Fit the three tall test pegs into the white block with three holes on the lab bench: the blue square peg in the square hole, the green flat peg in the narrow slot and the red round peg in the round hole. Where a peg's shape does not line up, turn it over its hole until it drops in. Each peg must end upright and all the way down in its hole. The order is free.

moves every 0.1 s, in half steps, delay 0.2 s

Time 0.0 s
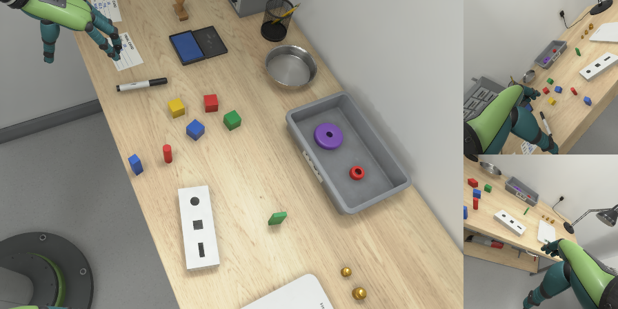C563 R447644251501600500598499519096t515488623i521606624m504606625r487607622l472604602e391635177 L442633364500600500402500482096t515512623i521394624m504394625r487393622l472396602e364609422

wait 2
Ri501500500r500489501l500498501
Ri502500500m501500500r500458494l502476507
Rm502500500r502436467l506446496
Rm502500500r503448447l507438468
Ri501500500r502476454l504461454
Rr501496475l502487462
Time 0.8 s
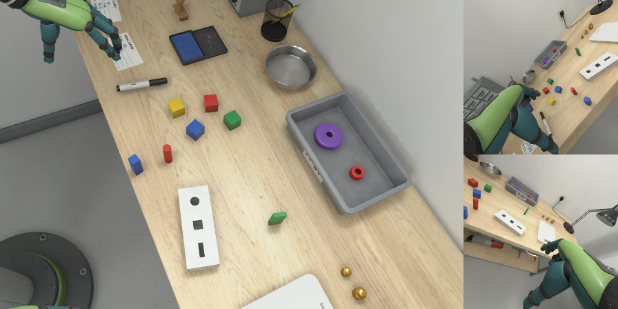C563 R447644251501600500598499519096t515488623i523605624m505606625r488565615l474579609e391635177 L442633364500600500402500482096t515512623i521394624m504394625r487393622l472396602e364609422

Rr500500493l500501484
Rl501500495
Rr500500498
Rl501500498 Li501500500r500511501l500502501
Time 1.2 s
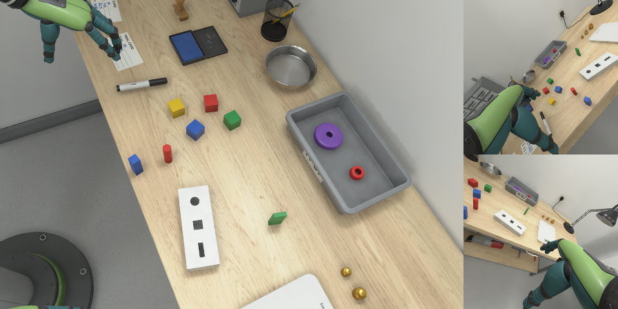C563 R447644251501600500598499519096t515488623i524605624m506606625r490540568l478539562e391635177 L442633364500600500402500482096t515512623i521394624m504394625r487393622l472396602e364609422

Li502500500m501500500r500542494l502524507
Rl500500499 Lm502500500r502564467l506554496
Lr503553448l507562468
Li501500500r502524454l504539454
Lr501504475l502513462
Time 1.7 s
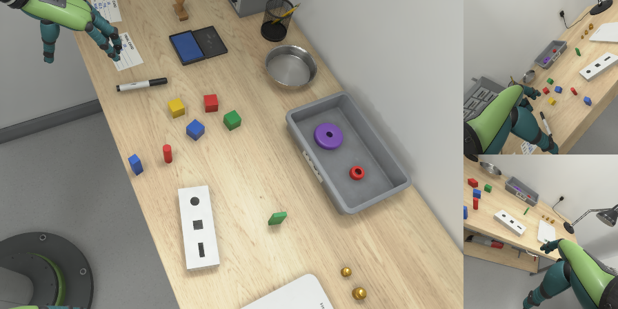C563 R447644251501600500598499519096t515488623i524605624m506606625r490540566l479539560e391635177 L442633364500600500402500482096t515512623i523395624m505394625r488435615l474421609e364609422

Ll500499484
Li500502501r500500496l501500495
L506506498t500494501i500509501m500506500l501500497
L513516494500502500500t500489501i500514501m500512500
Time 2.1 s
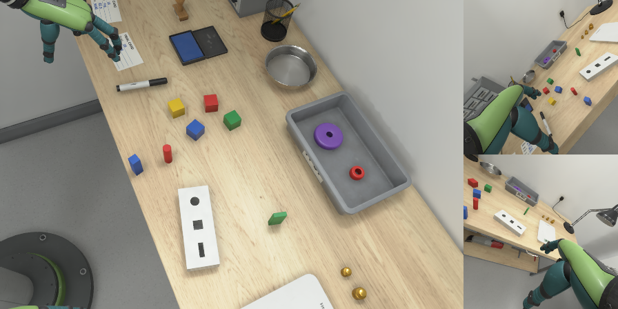C563 R447644251501600500598499519096t515488623i524605624m506606625r490540566l479539560e391635177 L442633364500600500402500482096t515512623i524395624m506394625r490460568l478461562e364609422

L530534486500504500500t500489501i500512500m500512500l500500499
L544552477500506500500t500488500i500510499m500512500
L555564473500508500500t500487500i500511500m500512500
L557568472500508500500t500487500i500512500m500512500
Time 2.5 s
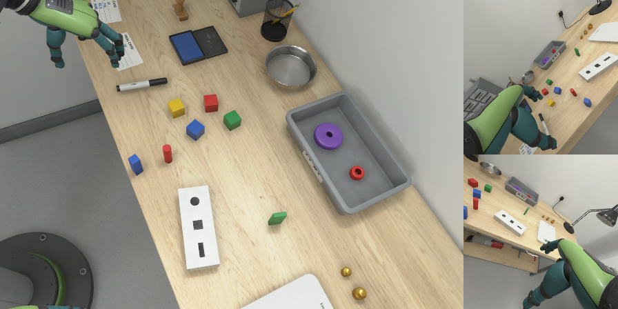C563 R447644251501600500598499519096t515488623i524605624m506606625r490540566l479539560e391635177 L445637362500600500401500484082t515503624i524408626m506404625r490460566l479461560e367611421

L557568472502506499500t500487500i500506500m500512500
L557568472502506499500t500496500i500505500m501505500
L557568472502506499500t500497500i500503500m501505500
L557568472500508500500t500501500i500501500m500501500
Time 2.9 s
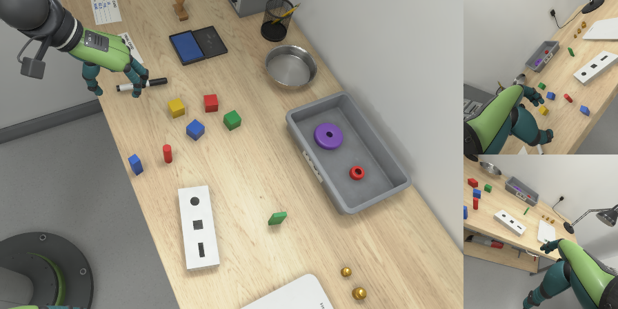C563 R447644251501600500598499519096t515488623i524605624m506606625r490540566l479539560e391635177 L458651357500600500401500489054t515488624i523420625m506418625r490460566l478461560e379618418

L557566472499508498500t500492499i500504500m500505499r500500499l500500499
L555566473502506499500t500498500i500501500m500501500r500500501l501500500
L549566475502506499500t500494500i500504500m500504500r500500499
L539564478500508500500t500502500i500499500m500499500r500500501
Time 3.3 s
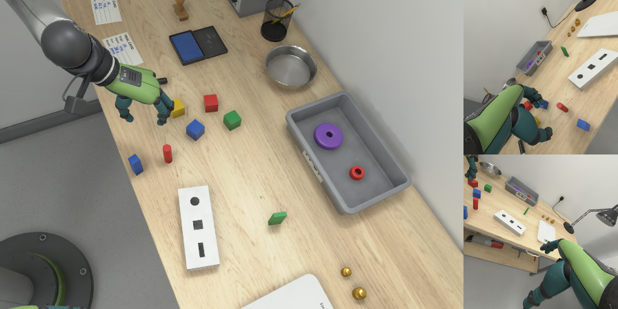C563 R447644251501600500598499519096t515488623i524605624m506606625r490540566l479539560e391635177 L470665351500600500400500495047t515485624i523423625m506423625r490460566l478461560e389628413

L526548487499506498500t500501500m500499500
L513532494500504497500
L503518497
hold
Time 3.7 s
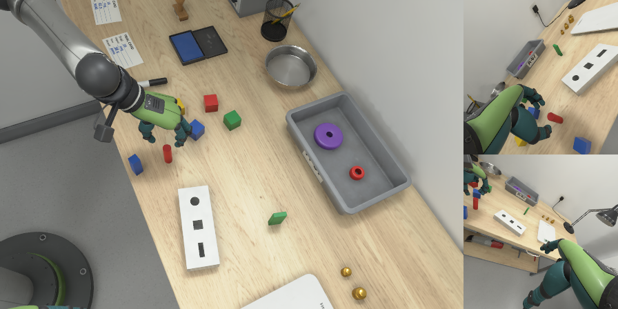C563 R447644251501600500598499519096t515488623i524605624m506606625r490540566l479539560e391635177 L479678346500600500400500500043t515482624i523424625m506424625r490460566l479461560e396636408

L501500502
L501500502
hold
hold
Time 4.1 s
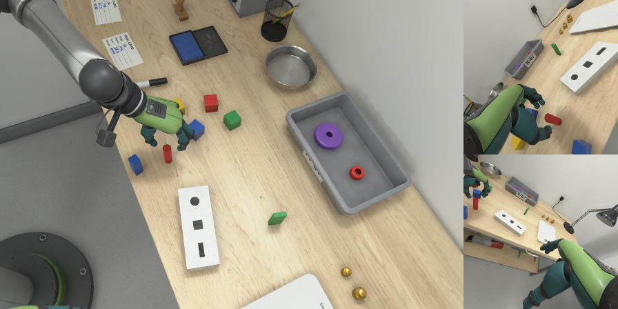C563 R447644251501600500598499519096t515488623i524605624m506606625r490540566l479539560e391635177 L480680346501600500400501500044t515483624i523423625m506423625r490460566l479461560e396637408

L498522501t500497500i500503500m500503500
L498544501499502498500t500495500i500505500m500505500
L498548501
L498534501t500496500i500505500m500505500
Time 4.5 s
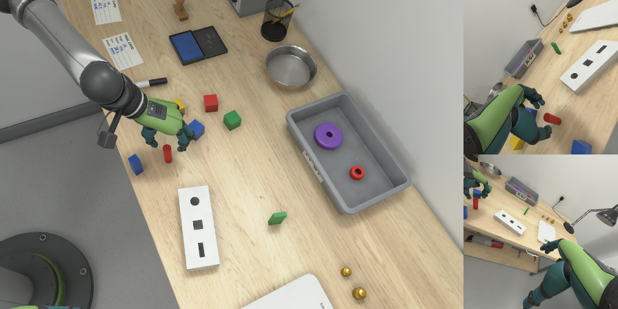C563 R447644251501600500598499519096t515488623i524605624m506606625r490540566l479539560e391635177 L480683346501600500400501501042t515482624i523425625m506425625r490460566l479461560e395637408

L500518500t500497500i500505500m500505500
Lt500497500i500505500m500505500
L500500500t500497500i500505500m500505500
Lt500496500i500505500m500505500
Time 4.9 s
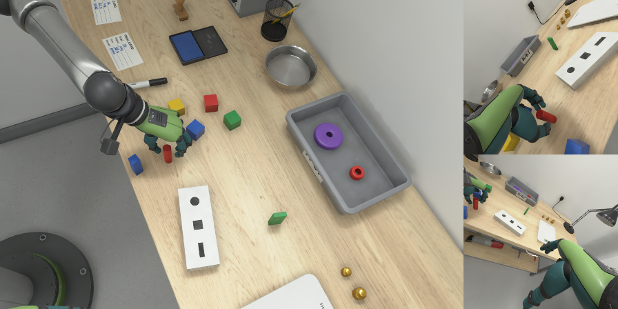C563 R447644251501600500598499519096t515488623i524605624m506606625r490540566l479539560e391636177 L480689346501600499400501501031t515477624i523431625m506431625r490460566l479461560e394639408

Lt500496500i500505500m500505500
Lt500496500i500505500m500505500
Lt500496500i500505500m500505500
Lt500496500i500505500m500505500
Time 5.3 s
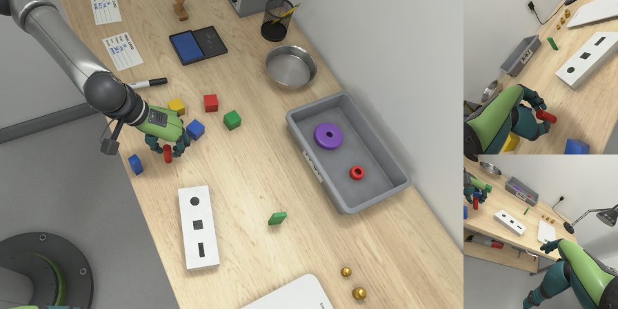C563 R447644251501600500598499519096t515488623i524605624m506606625r490540566l479539560e391635177 L480689346502600499400502501021t515473624i523437625m506437625r490460566l479461560e394639408

Lt500496500i500505500m500505500
Lt500501500i500500499m500505500
Lt500498499i500502499m500501499
Lt501491497i499505498m500502498r500500499l500500499
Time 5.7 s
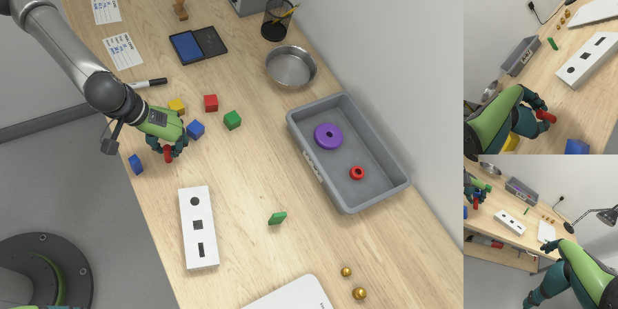C563 R447644251501600500598499519096t515488623i524605624m506606625r490540566l479539560e391635177 L480689346502600499400502501014t515471625i524441626m506442626r490460566l479461560e394639408

Lt501484496i499507498m499504497r500500497l500500497
Lt501487497
L500498500r500500497
L500492500i498508498m500505498r500500497l501499497
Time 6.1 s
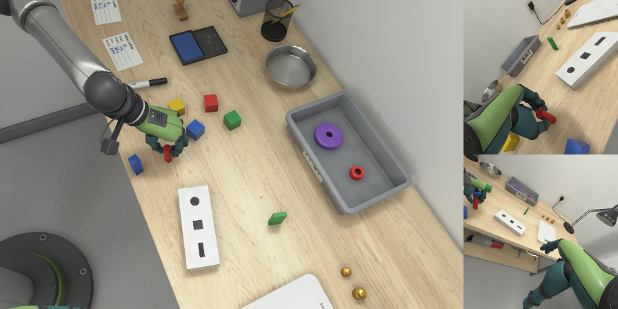C563 R447644251501600500598499519096t515488623i524605624m506606625r490540566l479539560e391635177 L480689346502600499400502501012t515469624i524441625m506443625r490460564l479461558e394639408

L502480499t502488497
L503460495r500500497
L507444489t502487496r500500497l500500498
L515440475496500501500l500500498
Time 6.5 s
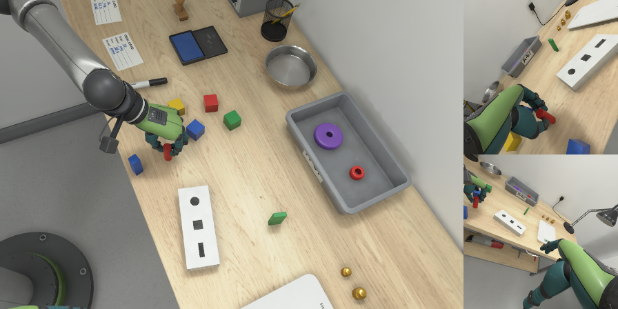C563 R447644251501600500598499519096t515488623i524605624m506606625r490540566l479539560e391635177 L480687346501600499400501501012t515469624i524442626m506443625r490460561l479460555e395639408

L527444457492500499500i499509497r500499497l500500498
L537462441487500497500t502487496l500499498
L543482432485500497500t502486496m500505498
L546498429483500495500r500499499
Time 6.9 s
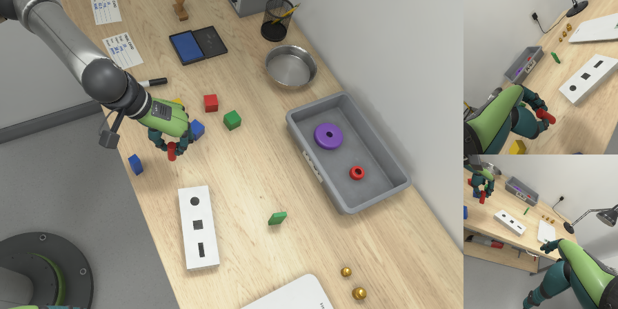C563 R447644251501600500598499519096t515488623i524605624m506606625r490540566l479539560e391635177 L484674339502600495400502501012t515469624i524442626m506443625r490460558l479460553e399639405

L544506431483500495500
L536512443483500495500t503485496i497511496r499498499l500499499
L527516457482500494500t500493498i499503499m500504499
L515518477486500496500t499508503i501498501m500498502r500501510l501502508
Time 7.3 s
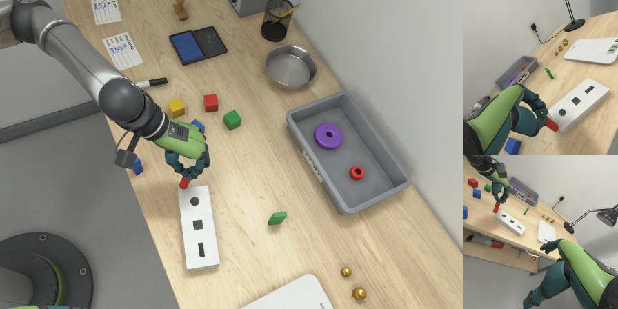C563 R447644251501600500598499519096t515488623i524605624m506606625r490540566l479539560e391635177 L494674324505598483400505501000t516458621i523448624m506448623r490459557l478459551e409644395

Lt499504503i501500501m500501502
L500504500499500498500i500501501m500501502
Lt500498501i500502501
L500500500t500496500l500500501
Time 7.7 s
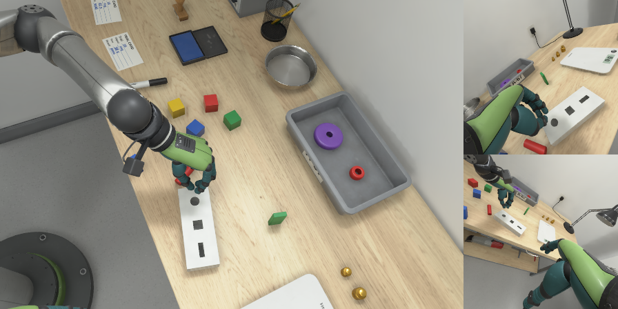C563 R447644251501600500598499519096t515488623i524605624m506606625r490540566l479539560e391635177 L497676320507597475400507500000t515462624i524447625m506448625r490460565l479461558e410648392

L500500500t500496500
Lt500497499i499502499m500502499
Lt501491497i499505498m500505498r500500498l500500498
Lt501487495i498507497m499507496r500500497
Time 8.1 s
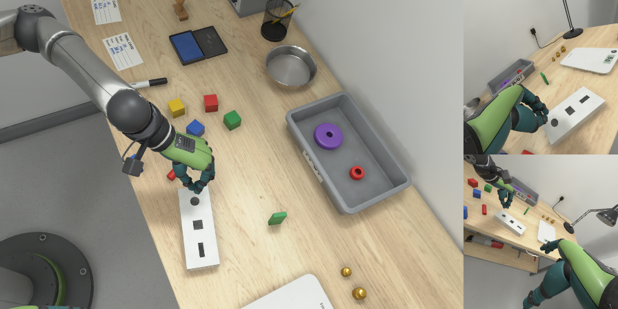C563 R447644251501600500598499519096t515488623i524605624m506606625r490540566l479539560e391635177 L497676320507597476400508500000t515459624i524449626m506449626r490459566l479461560e410648392

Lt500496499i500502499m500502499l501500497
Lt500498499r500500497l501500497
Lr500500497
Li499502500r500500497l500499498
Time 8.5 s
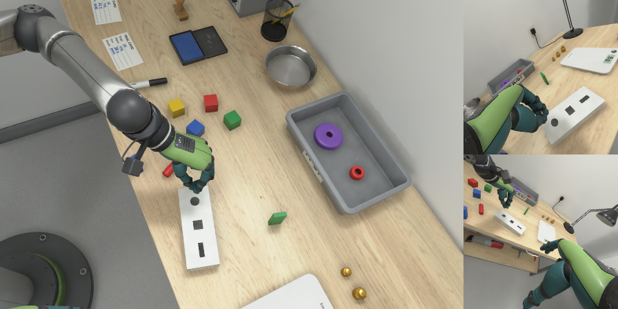C563 R447644251501600500598499519096t515488623i524605624m506606625r490540566l479539560e391636177 L497676320507597476400508500000t515458624i524450625m506450625r490459564l479461557e410648392

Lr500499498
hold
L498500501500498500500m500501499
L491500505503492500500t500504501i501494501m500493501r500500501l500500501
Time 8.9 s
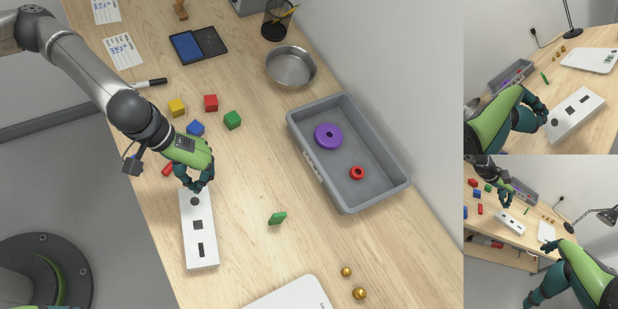C563 R447644251501600500598499519096t515488623i524605624m506606625r490540566l479539560e391635177 L497676320507597476400508500000t515459624i524450626m507450625r490459561l479460555e410648392

L478498510504484502500t500516501i502482501m501480502r500501504l500500503
L460498520507476502500t500524501i501473501m500478501r500501505
L446496529508470504500t500520500i500482500m499482499l500500503
L438496532509468505500i499488499m499489499
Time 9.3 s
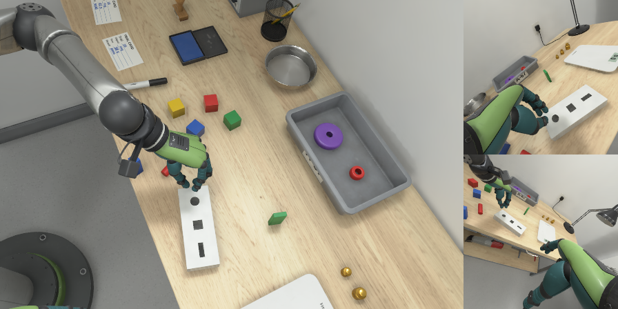C563 R447644251501600500598499519096t515488623i524605624m506606625r490540566l479539560e391635177 L493676322508597478401507492013t515467625i525440627m507438626r491459563l479460556e409648393

L438498532511468507500
L437498533511466507500l500501501
L437496533509466508500
L438498532509466508500
